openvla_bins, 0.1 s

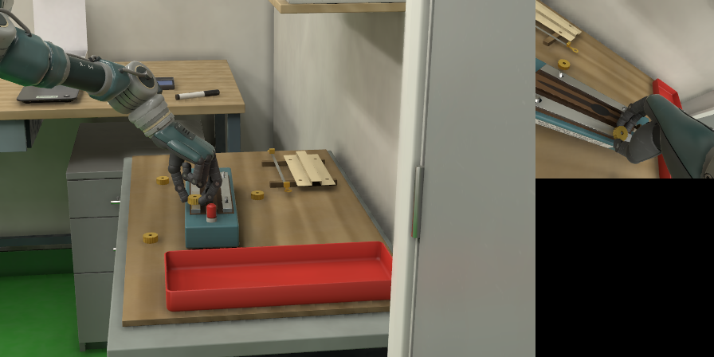R -130 30 1587, -1 95 31, 100 4 -8, 18, tips 16 30 124, 24 63 125, 6 62 125, -9 40 58, -21 40 53. Base. Camera 623, 0 -95 -32

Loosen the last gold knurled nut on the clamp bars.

128 128 128 128 100 119 8 128 128 128 128 128 128 128 128 128 128 129 127 128 129 127 128 128 128
